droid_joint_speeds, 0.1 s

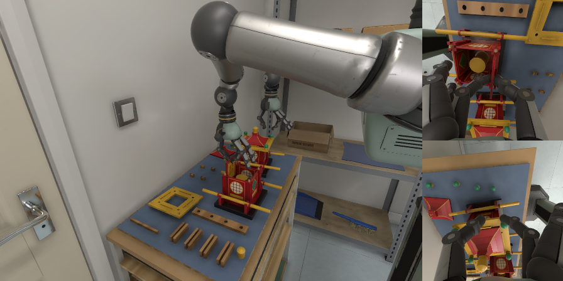R joints 120 59 -125 114 -75 9 -39, 472 -345 192, 1 0 -100, -100 0 -1, 26, tips 0 -23 145, 23 102 129, 0 21 147, -23 103 129. L joints 109 11 -115 95 -67 20 -7, 502 27 179, -7 1 -100, 100 -1 -7, 0, tips 0 8 144, 23 -78 145, 0 -7 146, -23 -78 145. Torso joints 790. Base. Camera 188 670 556, 48 -79 -39, -86 -51 -5

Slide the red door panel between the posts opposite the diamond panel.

[0.00, 0.00, 0.00, 0.00, 0.00, 0.00, 0.00, 0.80, 0.000, 0.000, 0.000, 0.000, 0.000, 0.000, 0.000, 0.000, 0.000, 0.000, 0.000, 0.000, -0.21, -0.06, -0.12, -0.08, 0.14, -0.18, -0.01, 1.00, 0.000, 0.000, 0.000, 0.000, 0.000, 0.000, 0.000, 0.000, 0.000, 0.000, 0.000, 0.000, 0.000, 0.000, 0.000, 0.00]
